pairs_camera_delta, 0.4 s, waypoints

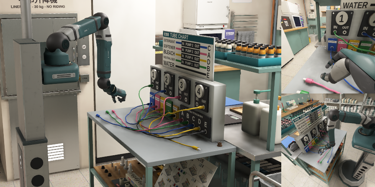R -142 48 2557, -16 62 77, 96 -6 26, 10, tips 15 29 125, 15 65 126, 6 43 74. Camera 707, 0 -98 -22

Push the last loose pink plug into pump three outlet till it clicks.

position x=-21 y=+38 z=+36 rotation rx=+0.0 ry=-3.0 rz=-0.7 grip=+1 thumb thumb_x=+0 thumb_y=-1 thumb_z=+0 index index_x=+0 index_y=+0 index_z=+0 middle middle_x=+0 middle_y=+0 middle_z=+0
